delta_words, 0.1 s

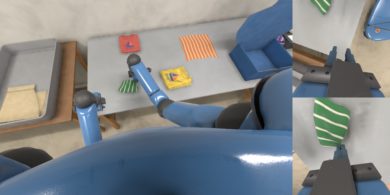R -71 741 460, -1 100 6, -20 -6 98, 3. L -268 667 249, -5 96 26, 20 27 -94, 30. Base. Camera 1594, 0 92 40, 100 0 0

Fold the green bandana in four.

R left 1 up 29 away 1 tipaway 2 open 2 L right 0 B500500500
